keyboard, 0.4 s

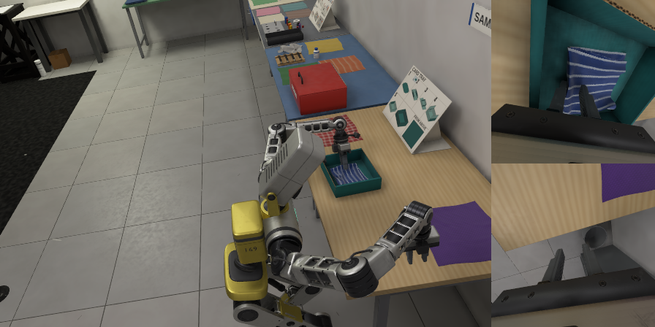R 397 1063 812, 9 100 1, 100 -9 3, 34. L 299 1178 1472, 4 93 -35, 13 -35 -93, 24. Base. Camera 2006, -9 59 80, 99 15 0

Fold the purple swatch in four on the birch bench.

L> a1 r21 w10 i13 j2
